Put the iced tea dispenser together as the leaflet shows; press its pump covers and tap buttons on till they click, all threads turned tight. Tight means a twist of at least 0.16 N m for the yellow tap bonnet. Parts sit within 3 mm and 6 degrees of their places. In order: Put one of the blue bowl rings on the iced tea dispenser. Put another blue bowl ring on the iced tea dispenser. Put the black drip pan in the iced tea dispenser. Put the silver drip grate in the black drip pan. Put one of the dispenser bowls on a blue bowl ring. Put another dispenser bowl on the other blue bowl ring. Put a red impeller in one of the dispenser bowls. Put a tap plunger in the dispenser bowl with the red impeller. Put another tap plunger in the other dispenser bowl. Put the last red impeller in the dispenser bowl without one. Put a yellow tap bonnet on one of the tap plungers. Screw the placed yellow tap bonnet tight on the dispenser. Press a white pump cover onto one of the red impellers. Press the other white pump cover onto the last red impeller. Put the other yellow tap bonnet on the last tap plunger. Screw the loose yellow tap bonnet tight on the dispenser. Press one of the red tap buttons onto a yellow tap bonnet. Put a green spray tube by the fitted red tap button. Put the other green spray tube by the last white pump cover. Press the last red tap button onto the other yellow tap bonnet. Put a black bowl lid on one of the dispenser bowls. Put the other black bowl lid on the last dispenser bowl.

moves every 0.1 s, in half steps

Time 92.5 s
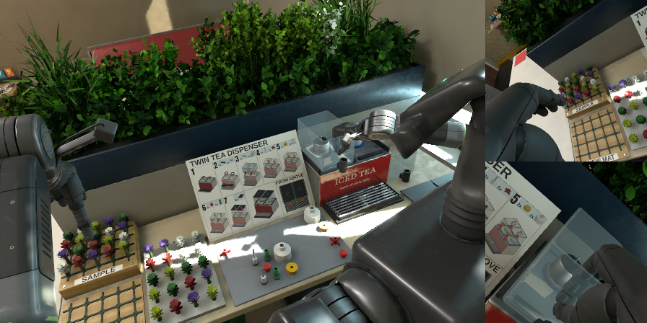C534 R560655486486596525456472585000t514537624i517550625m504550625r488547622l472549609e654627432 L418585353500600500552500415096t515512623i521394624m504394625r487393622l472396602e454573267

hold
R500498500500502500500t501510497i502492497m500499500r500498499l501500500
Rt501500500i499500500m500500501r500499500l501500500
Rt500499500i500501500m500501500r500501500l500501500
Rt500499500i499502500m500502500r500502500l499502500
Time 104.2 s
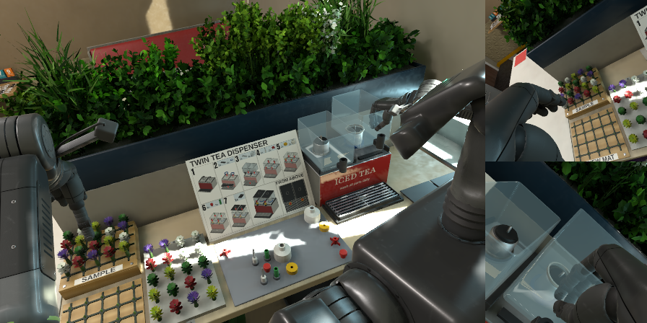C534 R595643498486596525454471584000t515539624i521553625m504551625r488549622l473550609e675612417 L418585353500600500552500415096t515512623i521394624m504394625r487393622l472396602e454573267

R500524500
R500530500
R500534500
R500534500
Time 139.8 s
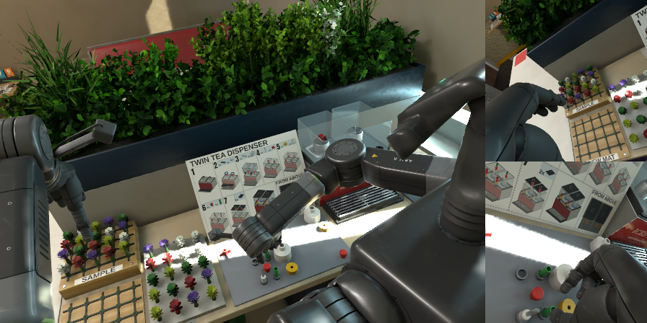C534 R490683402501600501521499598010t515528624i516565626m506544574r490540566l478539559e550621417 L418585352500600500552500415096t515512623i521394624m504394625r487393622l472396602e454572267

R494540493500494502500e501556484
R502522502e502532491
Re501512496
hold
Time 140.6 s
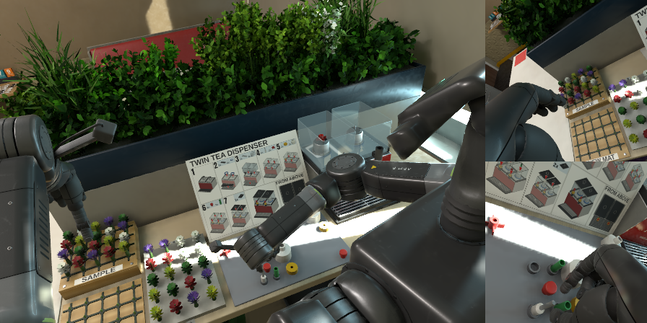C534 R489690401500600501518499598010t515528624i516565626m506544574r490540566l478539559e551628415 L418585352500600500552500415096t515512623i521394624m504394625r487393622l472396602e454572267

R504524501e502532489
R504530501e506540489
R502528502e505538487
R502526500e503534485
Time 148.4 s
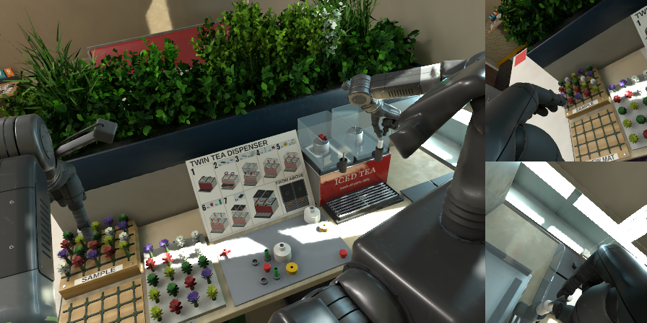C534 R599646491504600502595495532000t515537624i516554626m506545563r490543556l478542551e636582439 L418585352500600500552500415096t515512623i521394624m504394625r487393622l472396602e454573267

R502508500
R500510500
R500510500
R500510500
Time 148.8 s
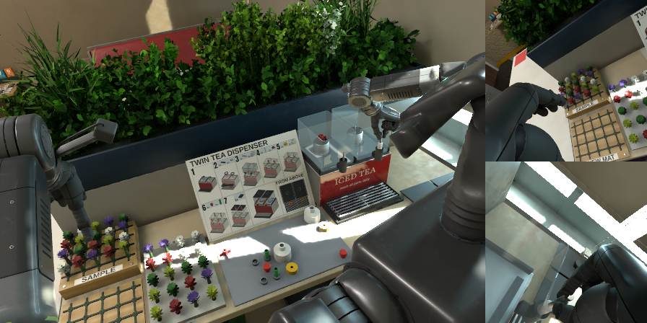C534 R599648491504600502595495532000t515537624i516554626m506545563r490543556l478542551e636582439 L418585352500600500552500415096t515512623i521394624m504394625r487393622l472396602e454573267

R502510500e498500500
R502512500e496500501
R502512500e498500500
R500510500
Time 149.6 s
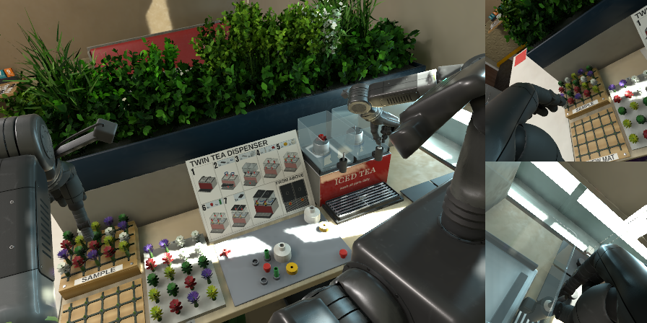C534 R599653491504600502595495532000t515537624i516554626m506545563r490543556l478542551e635584440 L418585352500600500552500415096t515512623i521394624m504394625r487393622l472396602e454573267

R502510500
R500510500
R500510500
R500508500
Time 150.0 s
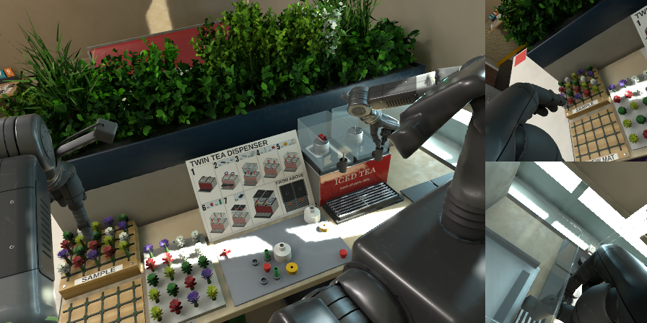C534 R599656491504600502595495532000t515537624i516554626m506545563r490543556l478542551e635585440 L418585352500600500552500415096t515512623i521394624m504394625r487393622l472396602e454573267

R502504500
hold
hold
Rt501507498i501493498
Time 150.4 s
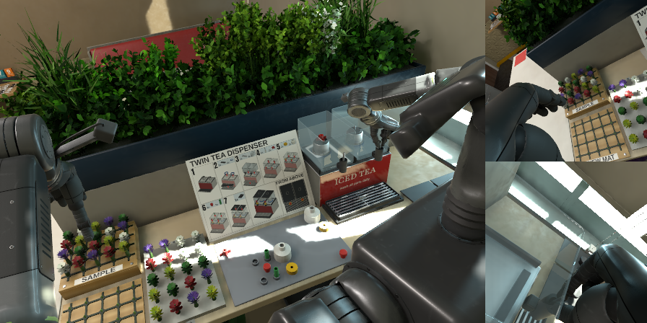C534 R599656491504600502595495532000t515537624i516554626m506545563r490543556l478542551e635585440 L418585352500600500552500415096t515512623i521394624m504394625r487393622l472396602e454573267

Rt500502499i500498499
Rt500499500i500501500
Rt500499500i500501500
Rt500498500i500502500
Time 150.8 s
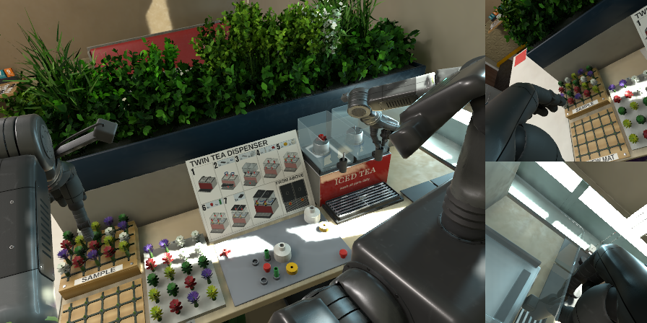C534 R599656491504600502595495532000t515535624i516555626m506545563r490543556l478542551e635585440 L418585352500600500552500415096t515512623i521394624m504394625r487393622l472396602e454573267

Rt500498500i500502500
Rt500494500i499507500m500500502r500499502l500499501
Rt500495500i499507500m500501504r500497503
Rt500498500m500500505r500498506l501498505
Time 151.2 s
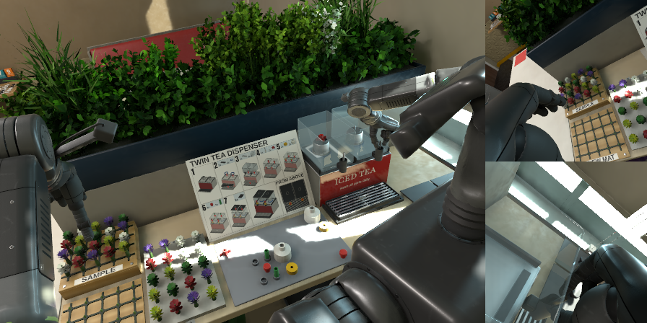C534 R599656491504600502595495532008t515530624i516561626m506545566r490540558l478541552e635585440 L418585352500600500552500415096t515512623i521394624m504394625r487393622l472396602e454573267

Rm500499507r500499504l501499504
Rm500499504r500500503l501499506
Rr500501504
Rm500500502r500500504l500499504
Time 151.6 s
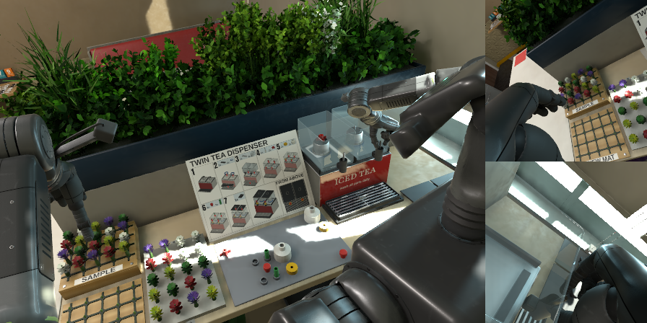C534 R599656491504600502595495532007t515531624i515563626m506544571r490540562l479540557e635585440 L418585352500600500552500415096t515512623i521394624m504394625r487393622l472396602e454573267

Rl500500502
Rm500500502r500500502l500500501
Rm500500502
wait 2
R502480500
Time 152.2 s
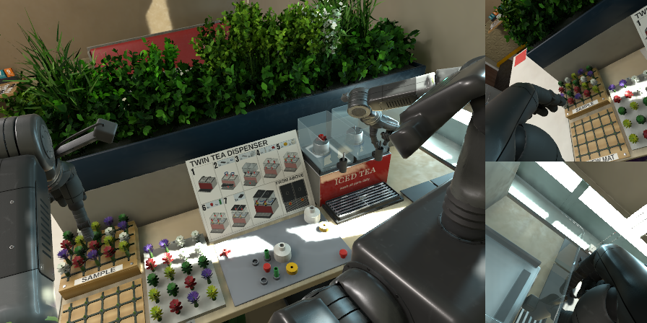C534 R599656491504600502595495532007t515531624i515563626m506544574r490540566l479539560e635585440 L418585352500600500552500415096t515512623i521394624m504394625r487393622l472396602e454573267

R501464496500498500500t500497500i500502499
R494460491500494500500t500493500i500506499
R484466483500488500500i500506500
R464470473500480500500e496478493
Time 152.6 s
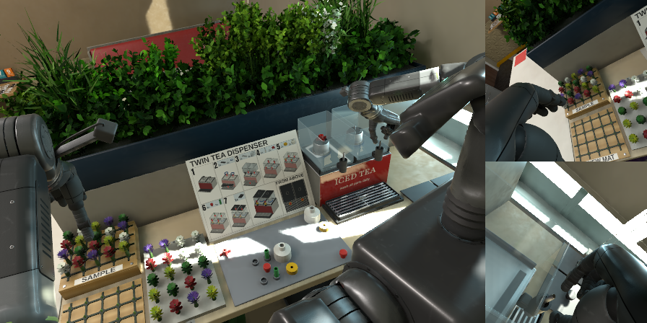C534 R596649488504600502593495538016t515525624i516568625m506544574r490540566l479539560e636582439 L418585352500600500552500415096t515512623i521394624m504394625r487393622l472396602e454573267

R446472464500472500500e489474494
R430478457500466500500e477478498
R419486455500462500500e470482502
R413494454498460500500e462484504
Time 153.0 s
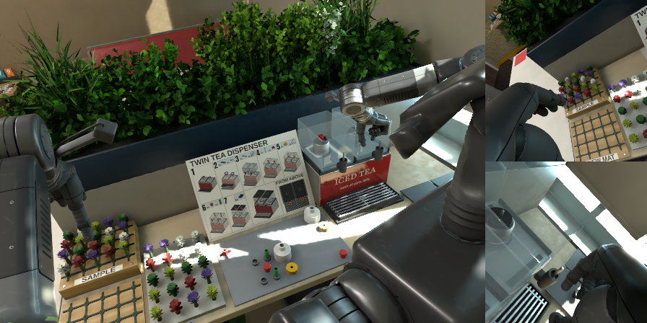C534 R584645481504600503583495556017t515524624i515569625m506544574r490540566l479539560e632578438 L418585352500600500552500415096t515512623i521394624m504394625r487393622l472396602e454573267

R413498454498460500500e456488505
R412504457498460500500e452492506
R414508458500462500500e448492504
R412512459500462500500e446494505
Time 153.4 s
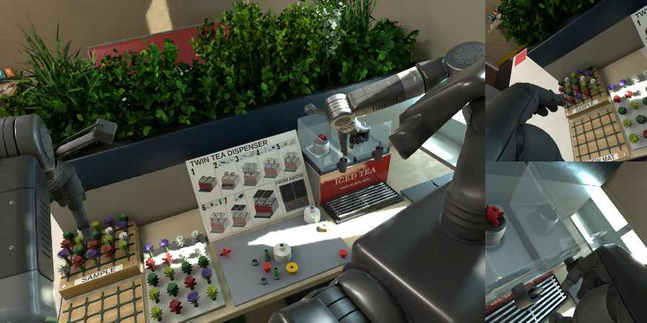C534 R566646472503600504565495576017t515524624i515569625m506544574r490540566l479539560e622576440 L418585352500600500552500415096t515512623i521394624m504394625r487393622l472396602e454573267

R414514460500462502500e445496503
R412518461498460502500e444502503
R415518462498460500500e441504502
R415520462498460500500e439506500
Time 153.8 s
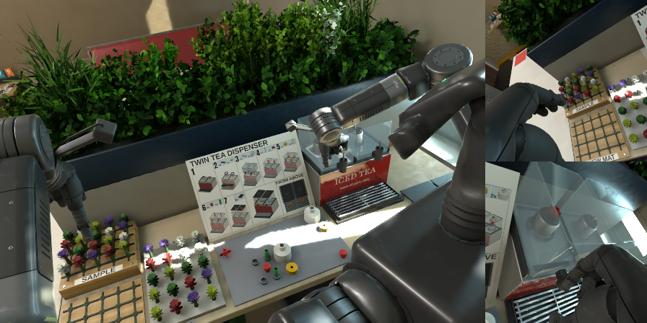C534 R548649464502600504542496591017t515524624i515569625m506544574r490540566l479539560e611576440 L418585352500600500552500415096t515512623i521394624m504394625r487393622l472396602e454573267

R415522464500460502500e443508499
R415524464500462502500e440512498
R413526465500462500500e440516498
R413528465500460500500e440518496
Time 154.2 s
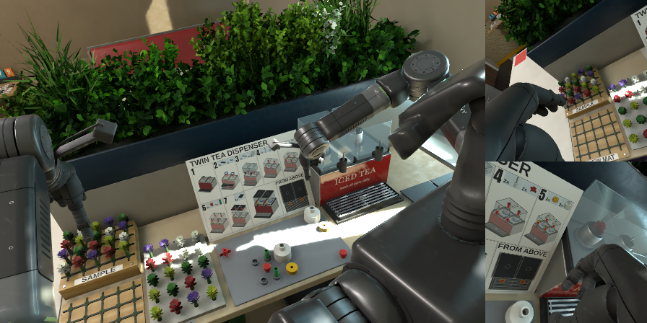C534 R530654457501600504516496599017t515524624i515569625m506544574r490540566l479539560e599578440 L418585352500600500552500415096t515512623i521394624m504394625r487393622l472396602e454573267

R415530464498460502500e442518493
R415530464498460502500
R415532464500460502500
R416532466500460502500
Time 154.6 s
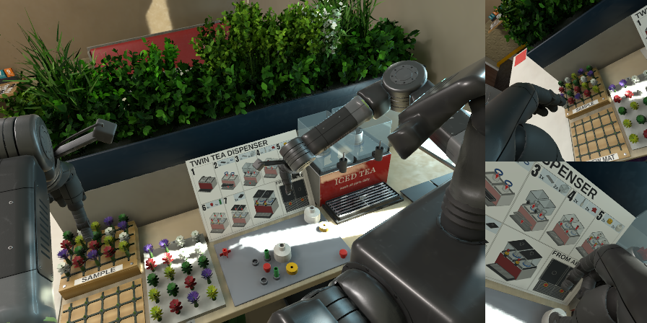C534 R510662449500600504485496599017t515524624i515569625m506544574r490540566l479539560e587582439 L418585352500600500552500415096t515512623i521394624m504394625r487393622l472396602e454573267

R418534468500462500500e452546495
R418536468500462500500e454554495
R418538468500460502500e451548490
R418538470500460502500e450540484
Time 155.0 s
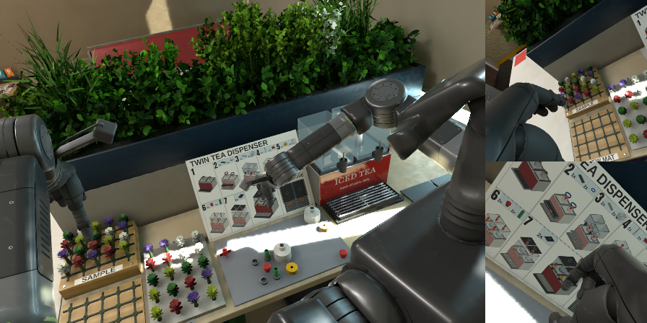C534 R493669443499600504459496591017t515524624i516569625m506544574r490540566l479539560e577591437 L418585353500600500552500415096t515512623i521394624m504394625r487393622l472396602e454573267

R420538469500462502500e449536480
R420542469498462500500e449540478
R420542469498462502500e448544474
R423546471500460502500e452560475
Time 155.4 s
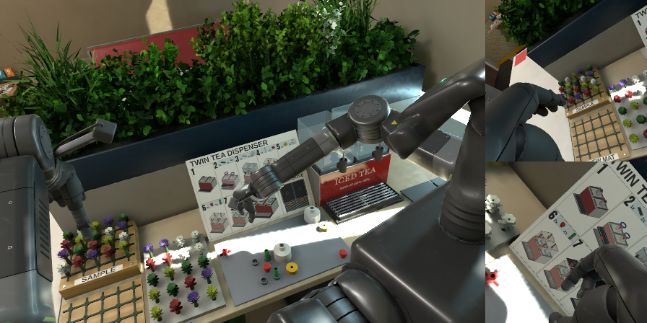C534 R477678437498600503437497577017t515524624i515569625m506544574r490540566l479539560e567599433 L418585352500600500552500415096t515512623i521394624m504394625r487393622l472396602e454572267

R423550471500460502500e465582477
R427552474500460502500e466602474
R432556477500462502500e469606466
R443560481500466502500e471598459
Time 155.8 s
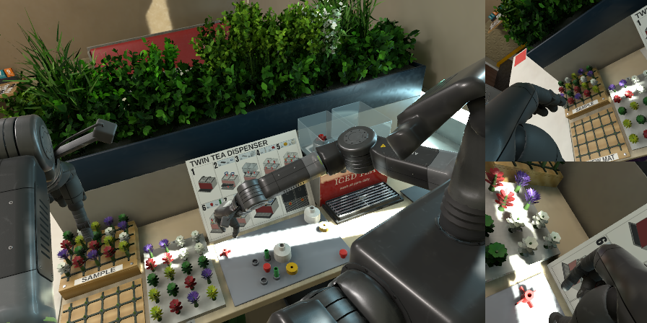C534 R462689432498600502418497557017t515524624i516569626m506544574r490540566l479539560e560617427 L418585353500600500552500415096t515512623i521394624m504394625r487393622l472396602e454573267

R456560484500470502500e477586456
R476552493500480502500e487568466
R493540497500490502500e495550476
R502522502e500528488
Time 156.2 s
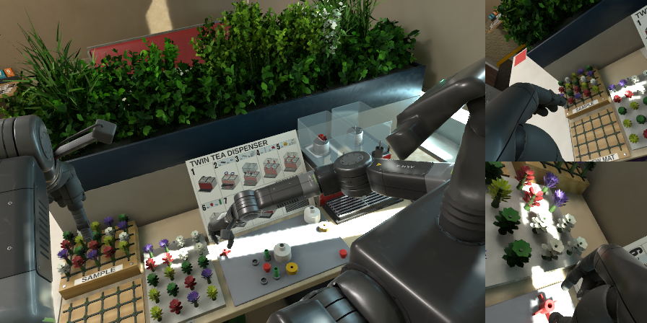C534 R457699430497600502412497547017t515524624i515569626m506544574r490540566l479539560e557631421 L418585352500600500552500415096t515512623i521394624m504394625r487393622l472396602e454572267

Re499512494
hold
hold
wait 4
R504496499
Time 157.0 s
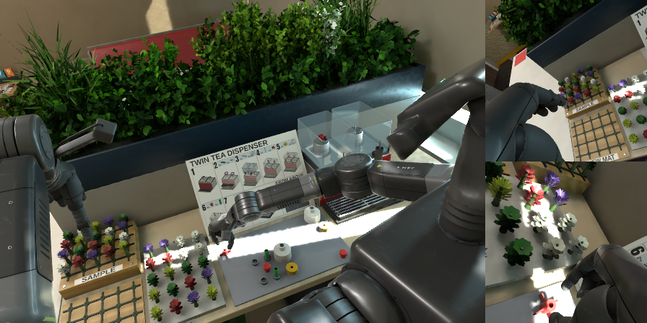C534 R457699430497600502412496547017t515524624i516569625m506544574r490540566l479539560e557633420 L418585353500600500552500415096t515512623i521394624m504394625r487393622l472396602e454572267

hold
hold
hold
R504514501
R504530501e496530482
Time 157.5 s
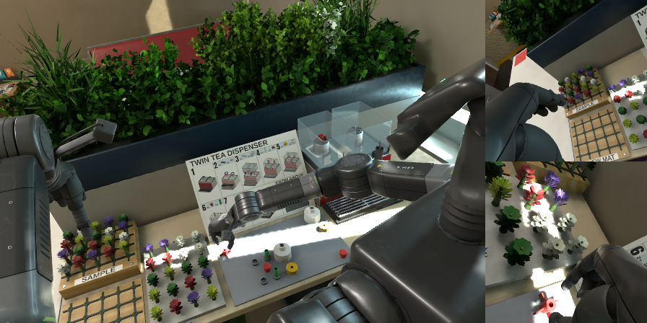C534 R457699430497600502412496547017t515524624i515569625m506544574r490540566l479539560e558633420 L418585352500600500552500415096t515512623i521394624m504394625r487393622l472396602e454572267

R504538501500498498500e495534476
R502532500
R502518500500500500500
hold
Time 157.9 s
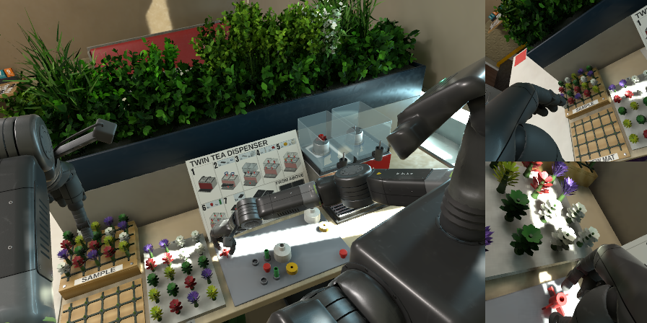C534 R457706430498600501411497546017t515524624i516569626m506544574r490540566l479539560e557638417 L418585353500600500552500415096t515512623i521394624m504394625r487393622l472396602e454572267

hold
Rt500503500i499497500
Rt500505500i499495500
Ri500495500
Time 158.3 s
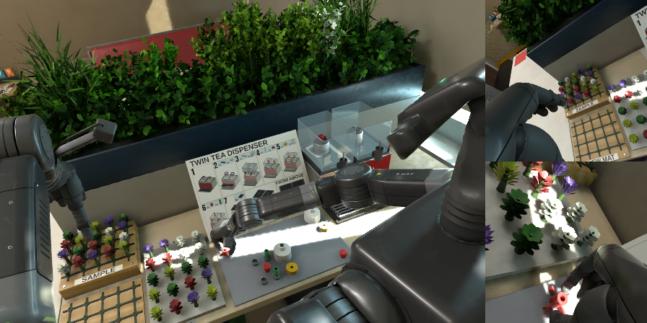C534 R457707430497600502412497547012t515527624i515566626m506544574r490540566l479539560e557638417 L418585353500600500552500415096t515512623i521394624m504394625r487393622l472396602e454572267

Rt500504500i501494500
Rt500504500i501494500
Ri500494500
Rt500504500i500494500
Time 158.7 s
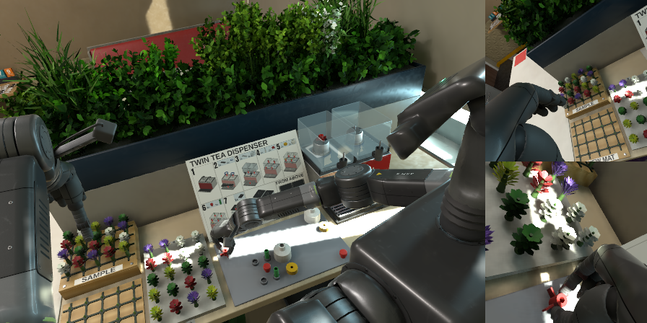C534 R457707430497600502412497547005t515531624i516560626m506544574r490540566l479539560e557638417 L418585352500600500552500415096t515512623i521394624m504394625r487393622l472396602e454572267

Rt500499500i500497500
Rt500505499i501494498r500500499
Rt501511497i502489496m500500497r500500497l500500497
Rt501516495i502487494l501500497
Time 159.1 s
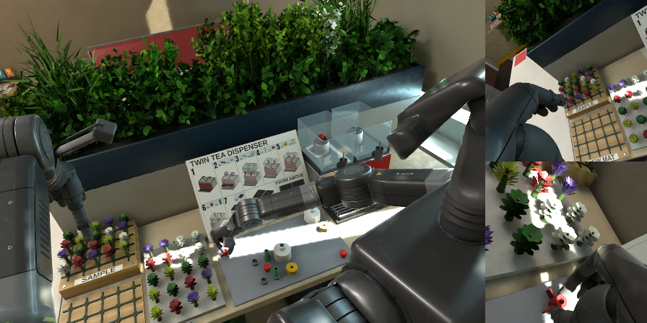C534 R457707430497600502412497547004t515531624i516557625m506544572r490540564l479539558e557638417 L418585352500600500552500415096t515512623i521394624m504394625r487393622l472396602e454572267

Rt502515495i502488495m500500497r500500497
Rt502516495i502487495m500500497r500500497l501501498
Ri502486495m500500497l500500498
Rt502514496m500500497r499500497l500500498
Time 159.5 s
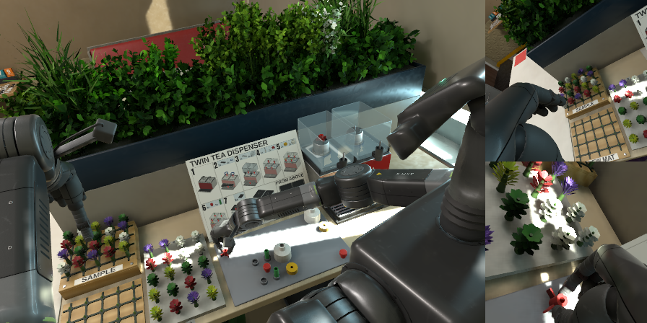C534 R457707430497600502412497547003t515533624i516558625m507544569r491540561l479540555e557638417 L418585352500600500552500415096t515512623i521394624m504394625r487393622l472396602e454572267

Rm500500497r499500497l500500498
hold
Rm500500497r500501497l500501498
R504488501
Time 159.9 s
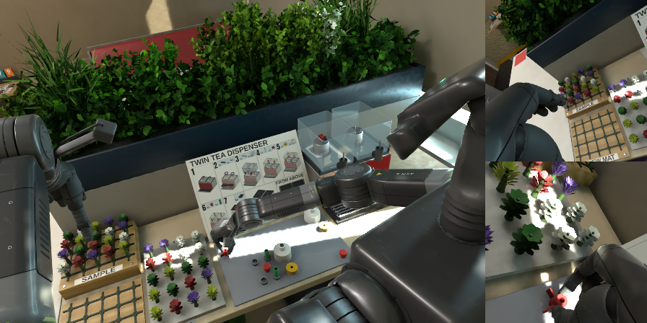C534 R457707430497600502412497547003t515533624i516558625m507545566r490541558l478540553e557638417 L418585352500600500552500415096t515512623i521394624m504394625r487393622l472396602e454572267

R505470503500504500500m500500497l500501498
R512444510500510500500
R526422515500518500500r500501499l500501499
R540408527500526500500
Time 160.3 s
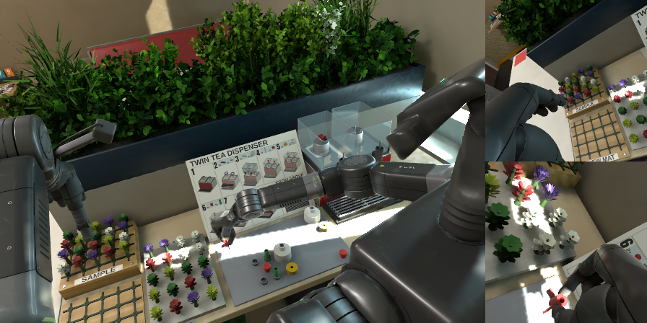C534 R460695433497600502416497554003t515533624i516558625m507545563r490542556l478541551e560634422 L418585352500600500552500415096t515512623i521394624m504394625r487393622l472396602e454572267

R552404536500530500500e539452551
R562406543500530500500r500502499e543450550
R566410546500530500500e546454546
R571414549500530500500e547458541
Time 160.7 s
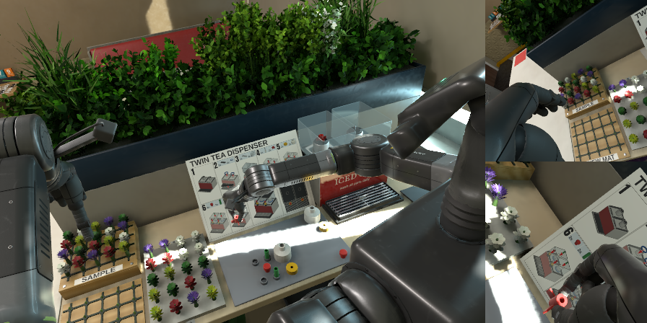C534 R472677441497600503429496570003t515533624i516558625m507545563r490543556l478542551e569625432 L418585353500600500552500415096t515512623i521394624m504394625r487393622l472396602e454572267

R574418552500530498500e548460537
R576422554498530498500e552460534
R577424556498530498500
R579428557500532498500
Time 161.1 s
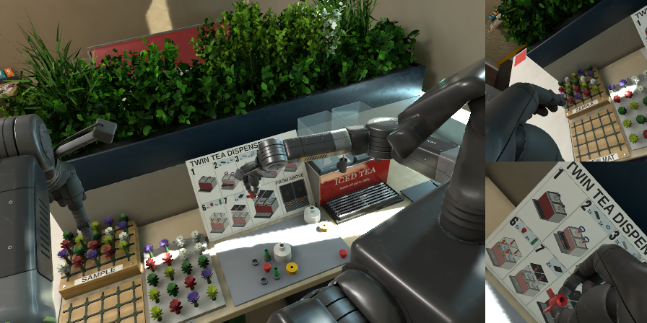C534 R487662452498600503445497584003t515533624i516558625m507545563r490543556l478542551e580618439 L418585353500600500552500415096t515512623i521394624m504394625r487393622l472396602e454572267

R581430559500532500500
R583434559500530500500
R584436561500530498500e551462518
R584438561500530498500e548464515
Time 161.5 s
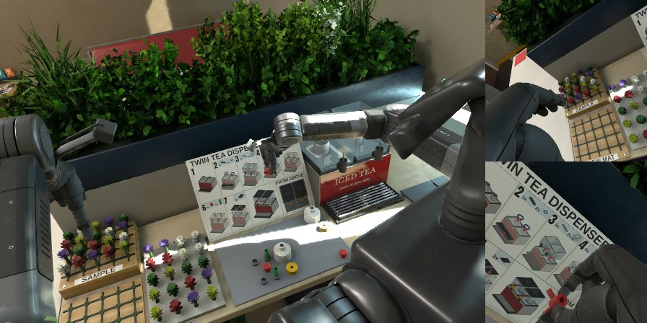C534 R503649464499600503464497593003t515533624i516558625m507545563r490543556l478542551e591612444 L418585353500600500552500415096t515512623i521394624m504394625r487393622l472396602e454573267

R586442562500530498500e549470512
R586446564500530500500e551474510
R588448564500530500500e551472508
R588450564500530500500e550474506
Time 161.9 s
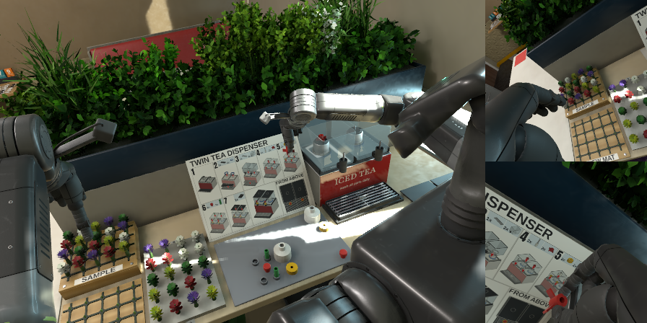C534 R520639476499600503484497599003t515533624i516558625m507545563r490543556l478542551e602606446 L418585353500600500552500415096t515512623i521394624m504394625r487393622l472396602e454572267

R591456565500530500500e550478504
R591458567500532500500
R594462569500532500500
R594468569500530498500
